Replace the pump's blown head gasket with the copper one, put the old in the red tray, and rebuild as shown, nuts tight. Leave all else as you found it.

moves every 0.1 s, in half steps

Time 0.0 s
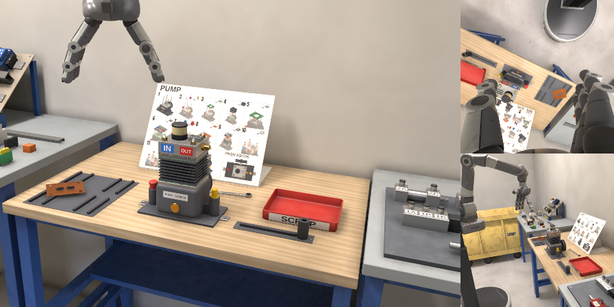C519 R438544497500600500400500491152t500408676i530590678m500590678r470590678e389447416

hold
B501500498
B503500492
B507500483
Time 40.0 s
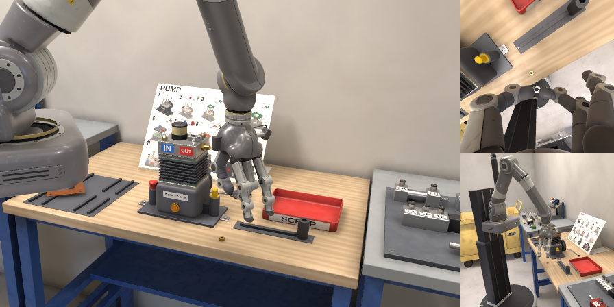C519 R504617501499600500555501416008t500482658i530594676m500513660r470595676e466463461

R500606500500558497500e552556559
R499602501500554497500e544558565
R499588501500548497500
R499572501500538497500
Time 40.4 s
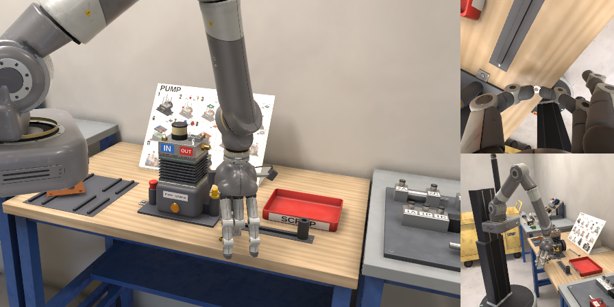C519 R504638500499600500518500402008t500482658i530594676m500513660r470595676e477476473

R499552501500520497500
R500532500
R500516500
R499504501500500500500
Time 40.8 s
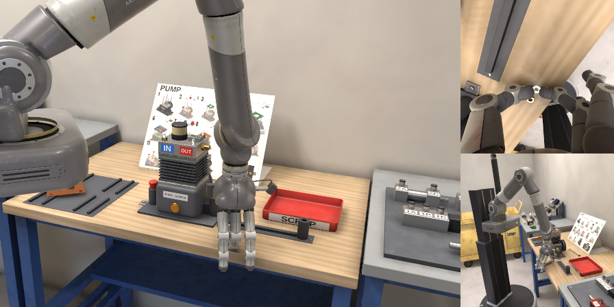C519 R505645500500600500512500401008t500482658i530594676m500513660r470595676e480482479

hold
hold
R500500500t500503499m500496499
Rt500501500m500499500
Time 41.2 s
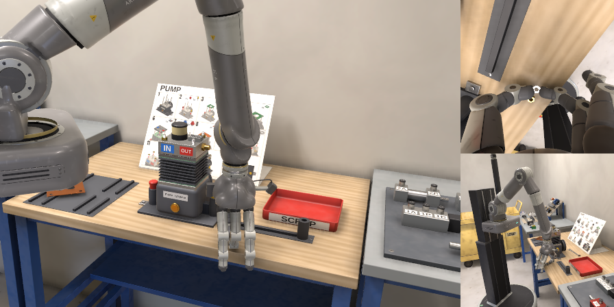C519 R504645501500600500512500401007t500483658i530594676m500513660r470595676e480482479

Rt500499500m500501500
Rt500497500m500502500
Rt500496500m500504500
Rt500496500i500513494m500506500r500513493
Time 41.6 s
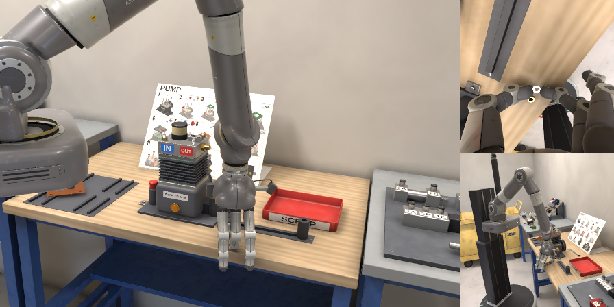C519 R504645501500600500512500401013t500480658i530595676m500516660r470595676e480482479

Ri500520489r500517491
Ri500522487r500517490
Ri500517488r500515489
Ri500511492r500513490
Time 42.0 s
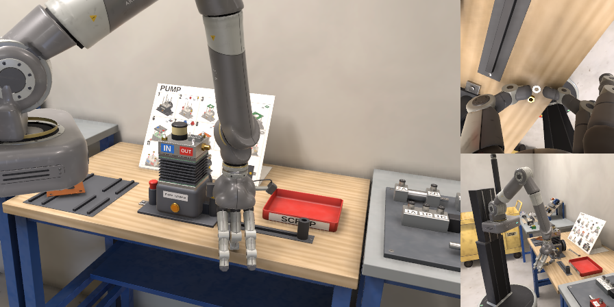C519 R504645501500600500512500401018t500478658i530620661m500520660r470617663e480482479

R500498500i500506495
R500484500r500505496
R500466500500496500500i500501499
R500446500500484500500i500503497
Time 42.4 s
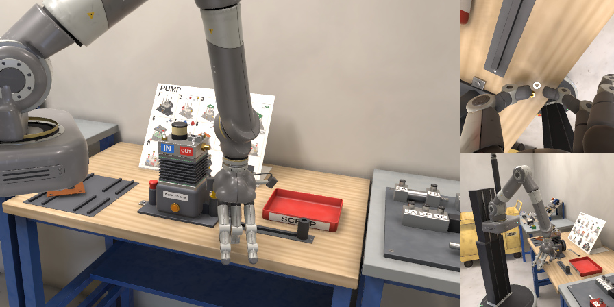C519 R504639501500600500515500401019t500478658i530622660m500520660r470624658e478479477

R501428499500470500500r500501499
R500410500500462500500e462442444
R499400499499458501500e456440438
R500396500499454501500i500504496e451444441
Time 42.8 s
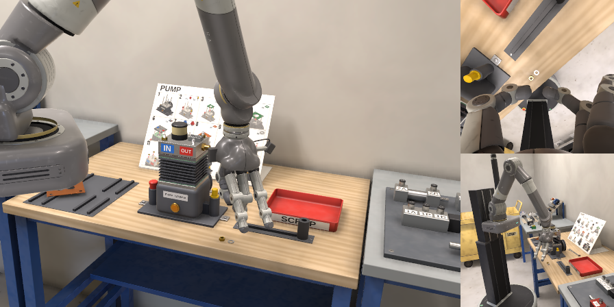C519 R504619501501600500544499410019t500478658i530622660m500520660r470624657e469466467

R499398501499454501500e447448446
R496396504500452500500
R491398513500450500500
R479406529499448501500
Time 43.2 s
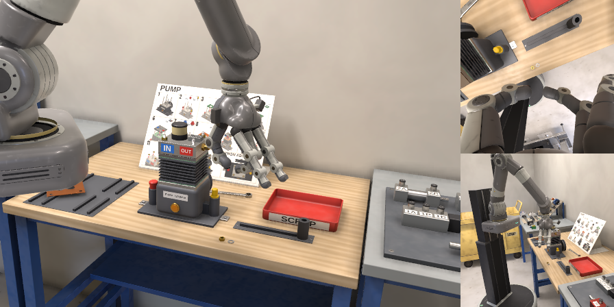C519 R503596503502600500574498433019t500478658i530622659m500520660r470625657e455455457

R467418545499446501500
R453434560499446501500
R444450570499450501500
R440462578500452503500e481494512
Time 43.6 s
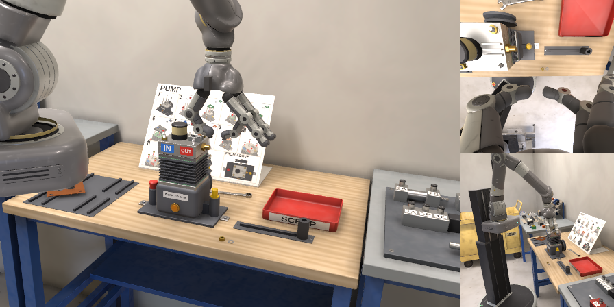C519 R492582517502600499595497468019t500478658i530622659m500520660r470625657e444449458

R437470581500454503500e491498513
R437472578500456500500e492498517
R436474579500454500500
R436476579501454501500
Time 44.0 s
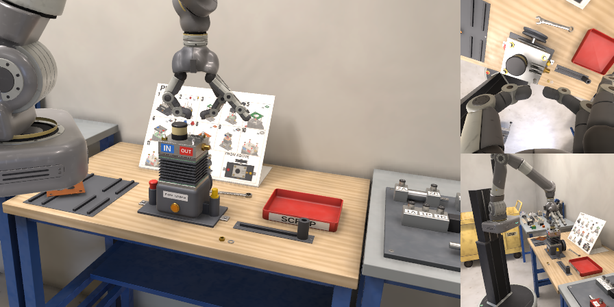C519 R478576535503600500600497504019t500478658i530622659m500520660r470625657e442449462

R437482578501456501500
R442508572500460500500
R449538565500464500500
R468558544501476501500
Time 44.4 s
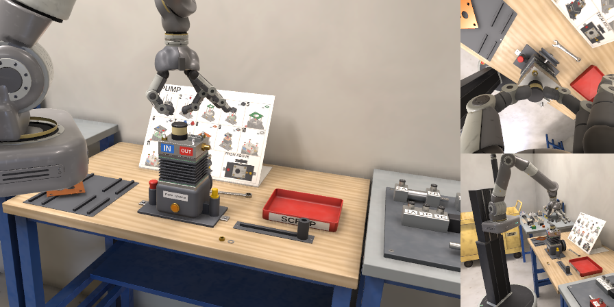C519 R466580550503600500594498533019t500478658i530622659m500520660r470625657e447452470

R485562519501488501500e541528529
R494550503e530522517
R499536499
R501524499
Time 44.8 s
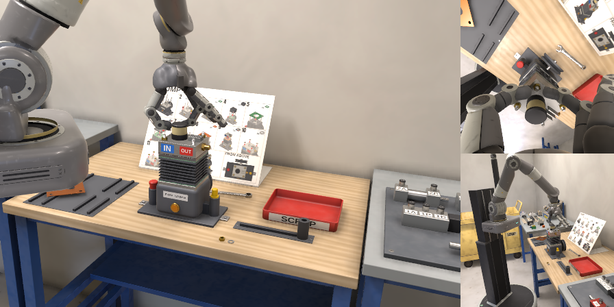C519 R464590551502600500593498536019t500478658i530622659m500520660r470625657e454458475

R501516499
R501508499
R500504500
hold
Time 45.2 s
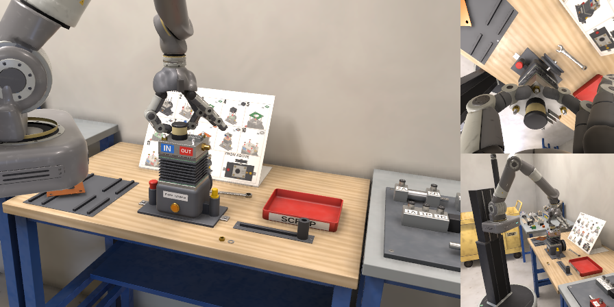C519 R465592551502600501593498536019t500478658i530622659m500520660r470625657e455458476

hold
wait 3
R492498488500500503500
R485498481499500504500
R484500496
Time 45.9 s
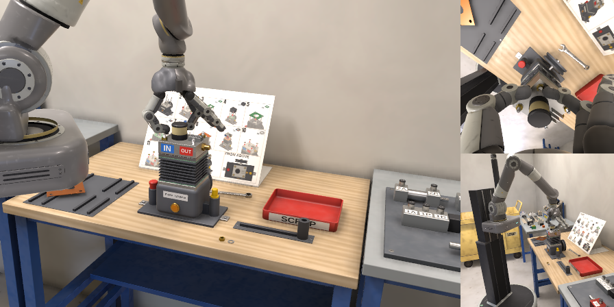C519 R463592549501600500593499536021t500478658i530622659m500522661r470625657e454458475

R484502518
R474502517m500496499
R471502508
R491500524m500493498
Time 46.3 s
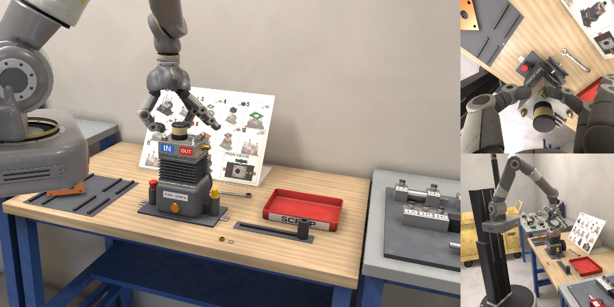C519 R459591553501600500593499536025t500478658i530622659m500526662r470625657e453458477

R517502543m500491497
R547502529m500497499
R552500496m500501500
R527498473
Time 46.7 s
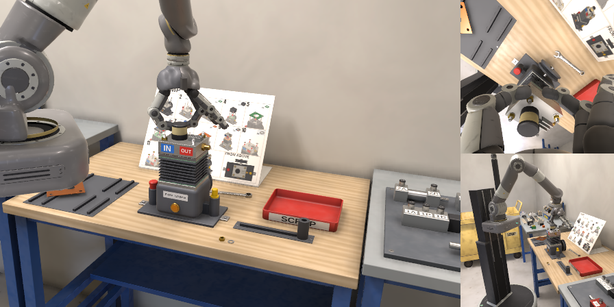C519 R467592557500600500593500536018t500478658i530622659m500519660r470625657e457461480

R497500470e499490477
R498504466
R508502459
R495502452t500498501
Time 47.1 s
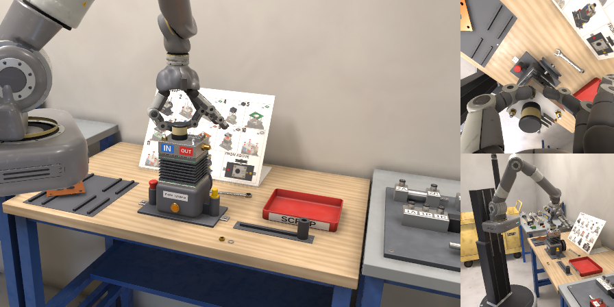C519 R465592554500600500593500536020t500477658i530622659m500520660r470625657e456460476

R481502461
R472500501
R474500528
R471500523t500501500
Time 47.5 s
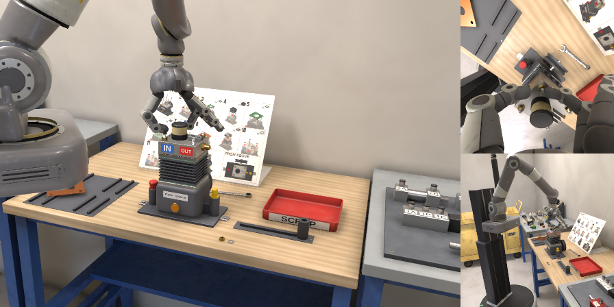C519 R462591551501600500594499535023t500477658i530622659m500523661r470625657e454458476

R471502508m500496499
R488502525m500494498
R518502546m500492498
R547500529m500497499
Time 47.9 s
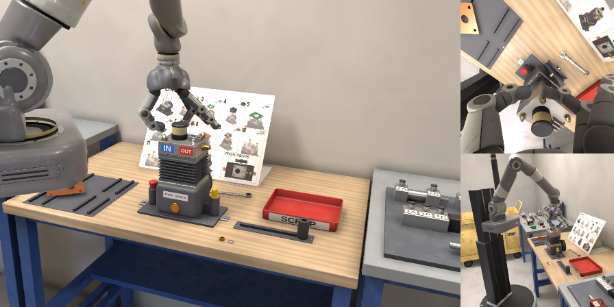C519 R461592557501600500593500536019t500478658i530622659m500520660r470625657e455460481

R554500495m500500501
R527498473m500501501
R496500469m500501500
R498504466e496490478
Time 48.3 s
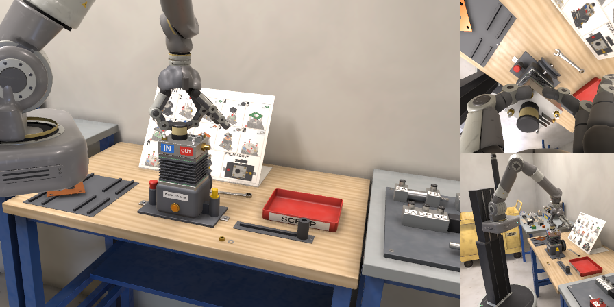C519 R466591556500600501593499536017t500479657i530622659m500519660r470625657e456460478

R508504459t500498501
R495502452
R478504447t500497501
R479500478t500498501
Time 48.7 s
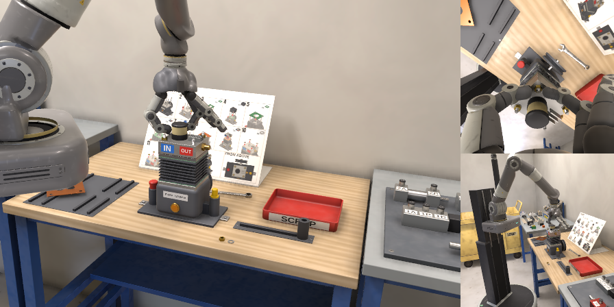C519 R464592549500600500594500535018t500478658i530622659m500520660r470625657e454458475

R481500521t500499500
R471502525
R465500511
R486500525m500495499
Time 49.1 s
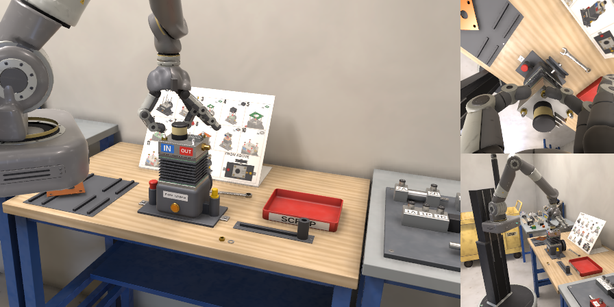C519 R459591552501600500593499535025t500477658i530622659m500525662r470625657e453458477

R518502546m500493498
R545502531
R554500495t500501500m500499500
R528498472m500501500
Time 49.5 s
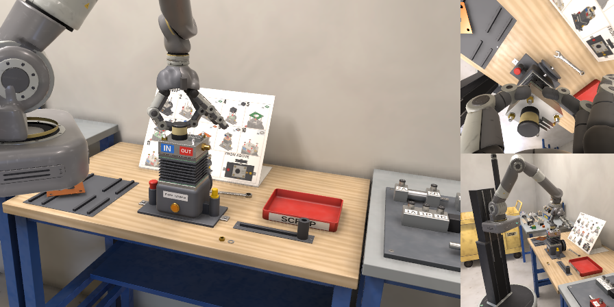C519 R467592557500600500593500536019t500477658i530622659m500519660r470625657e457461480

R497500470e499490477
R498504466t500500501
R508504459
R496504451
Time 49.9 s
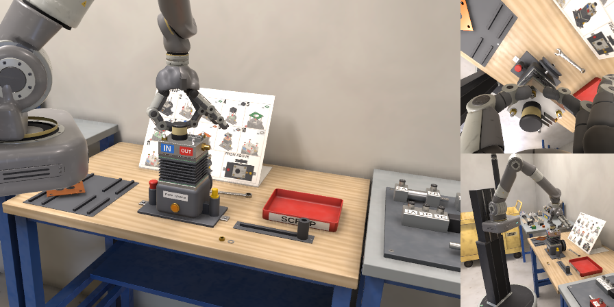C519 R466592553500600500593500536020t500477658i530622659m500520660r470625657e456459476

R479500467
R471500506
R474500528
R474500520
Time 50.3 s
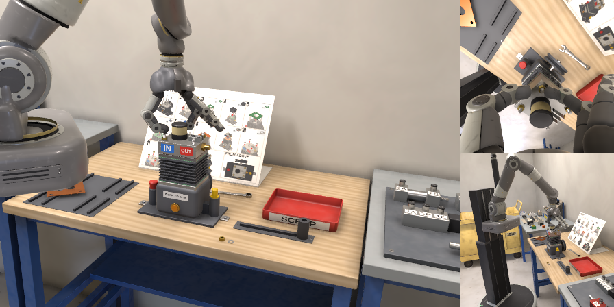C519 R462591551501600500594499535022t500478658i530622659m500523660r470625657e454458476

R468502509
R487502526m500495499
R518504546m500493499
R548502528m500497499
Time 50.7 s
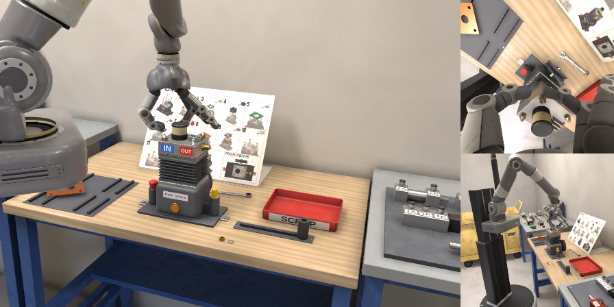C519 R461592557501600500593500536019t500478658i530622659m500520660r470625657e455460481

R552500493
R527498473m500501500
R497498470
R501502466e498490476
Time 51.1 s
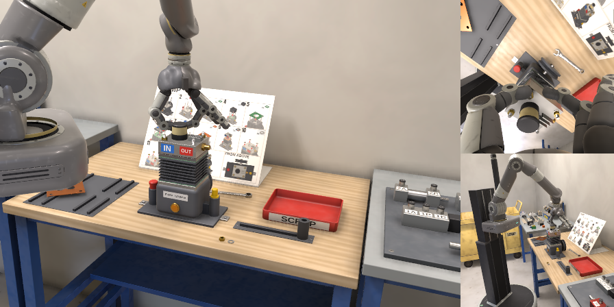C519 R466591555500600500593500536018t500478658i530622659m500520660r470625657e456460478

R511504461
R503502476501500499500
R483502501501500496500
R481500509501500496500
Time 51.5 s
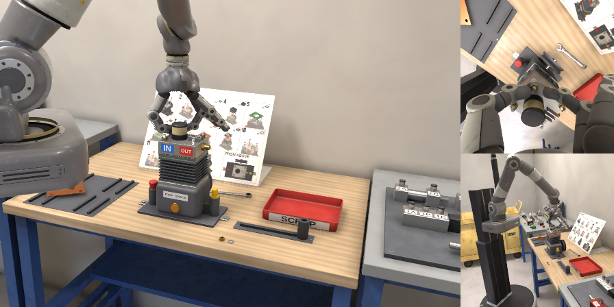C519 R465592551502600501594498535020t500477658i530622659m500520660r470625657e455458476

hold
hold
hold
hold
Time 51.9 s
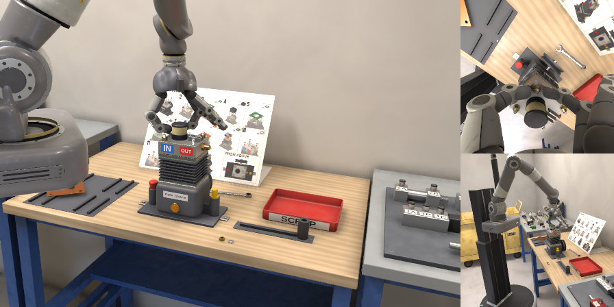C519 R465592551503600501594497535019t500477658i530622659m500520660r470625657e454458476

hold
R492500488
R488502481
R487500499
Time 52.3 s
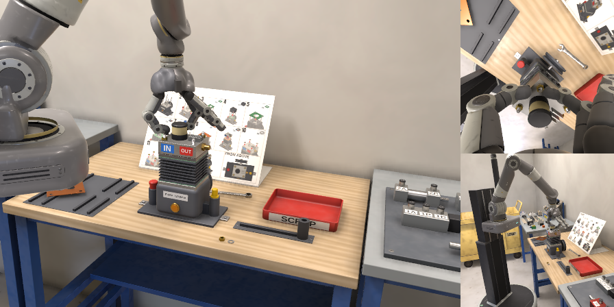C519 R463592549503600501594497535021t500477658i530622659m500522660r470625657e453457475

R484500518
R474502520m500496499
R468502511m500495499
R491500519m500493499
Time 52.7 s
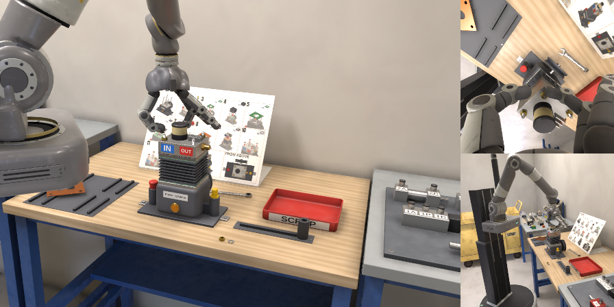C519 R459592553503600501594497535023t500478658i530622659m500524661r470625657e452457478

R524500533m500493498
R551500527m500498499
R557500506m500501500
R525500485
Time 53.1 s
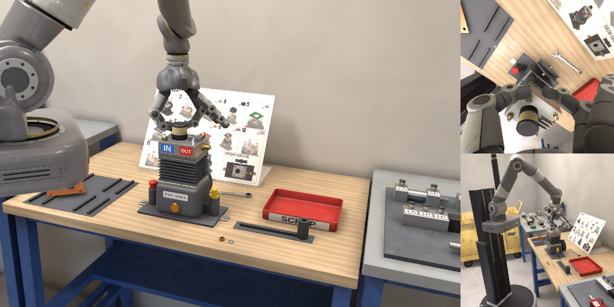C519 R468592557502600501594498535018t500478658i530622659m500519660r470625657e457461480

R489500474
R491500462
R505502456e496488472
R494502465
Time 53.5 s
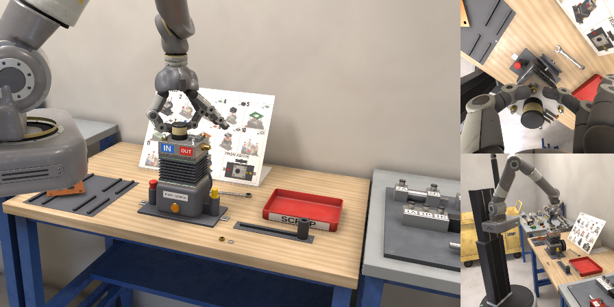C519 R466592551503600501594497535019t500477658i530622659m500519660r470625657e455458476

R474502484
R469500507
R478500524
R474500520
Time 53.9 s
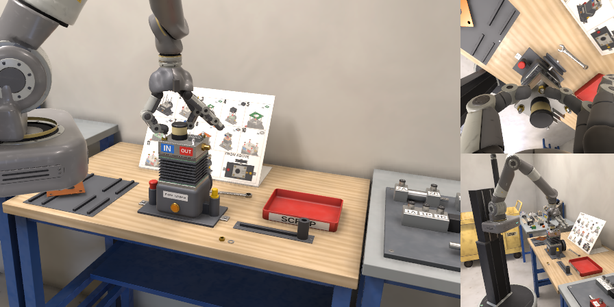C519 R462592551503600501594497535023t500478658i530622659m500523661r470625657e453457476

R468502509m500496499
R490500520m500494498
R523500534
R551500527m500497499
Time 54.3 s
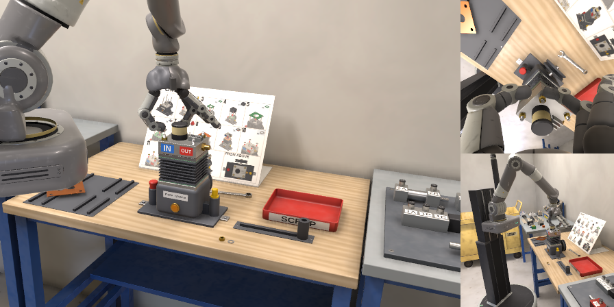C519 R461592556503600501593497535018t500478658i530622659m500519660r470625657e454459480

R557500503m500501500
R525500485
R490500475e495490482
R493502461
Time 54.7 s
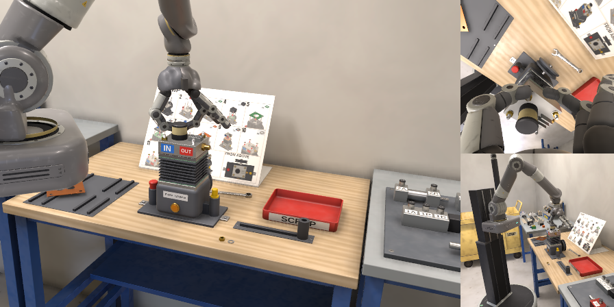C519 R466592555502600501594497535019t500478658i530622659m500520660r470625657e456460478

R505500456
R496500466
R472500486t500502499
R468500509
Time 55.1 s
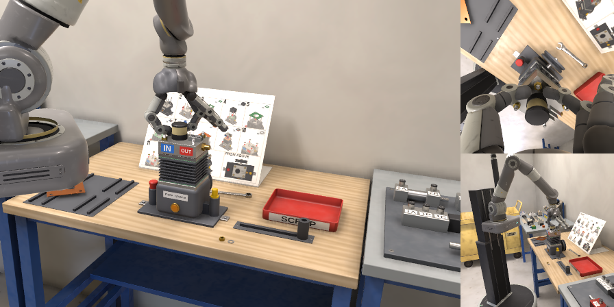C519 R464592549502600501594497535020t500477658i530622659m500520660r470625657e453457475

R477500522
R474502520
R469500510m500495499
R490498520m500493498
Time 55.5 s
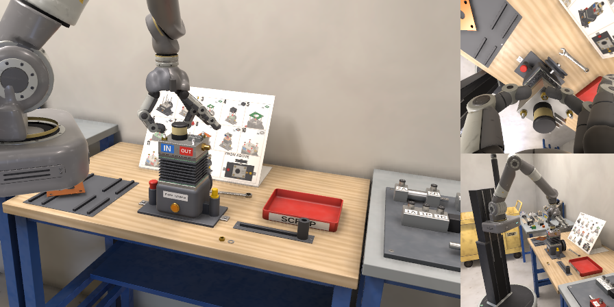C519 R459592553503600501594497535024t500478658i530622659m500525662r470625657e452457478

R524500533
R552502526m500497499
R558500504m500501500
R523498483e511502485
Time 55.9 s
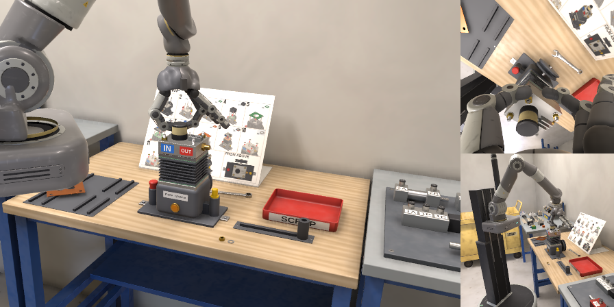C519 R468592557502600501594498535017t500478658i530622659m500519660r470625657e457461480

R488498475
R493502461t500499500
R507502457t500499501
R496502466
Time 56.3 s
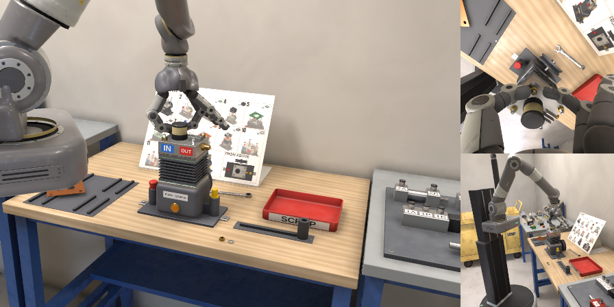C519 R466592551503600501594497535020t500476658i530622659m500520660r470625657e455458476

R472500483
R468500506t500501500
R478500524
R474500520
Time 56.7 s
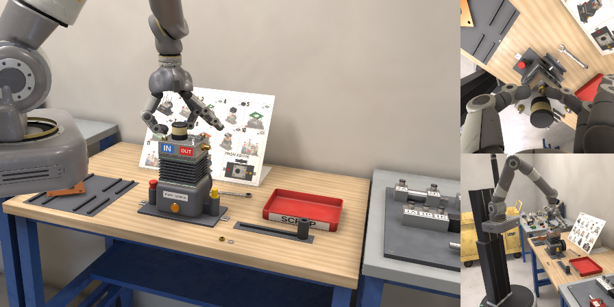C519 R462592551503600501594497535023t500477658i530622659m500524661r470625657e453457476

R469500510m500495499
R490500520m500493498
R523500534m500492497
R551500527m500496499e532522510
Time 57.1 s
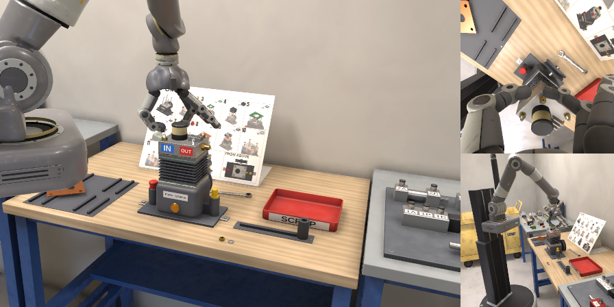C519 R461592556503600501593497535018t500478658i530622659m500519660r470625657e454459480

R557500503m500501500
R525500485
R489500474
R491500462t500501499
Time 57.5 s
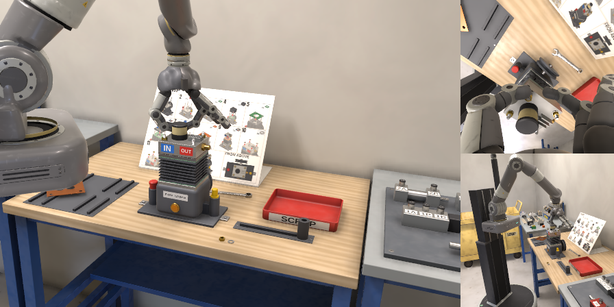C519 R466592555502600501594497535019t500477658i530622659m500520660r470625657e456460478

R507500460
R500500479
R485500502t500502499
R482500508t500502499
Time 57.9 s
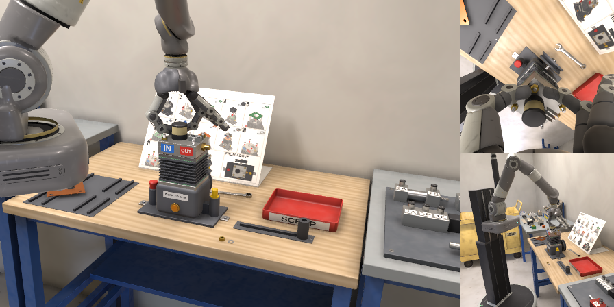C519 R465592551503600501594497535019t500477658i530622659m500520660r470625657e454458476

Rt500501500
hold
hold
R494500489
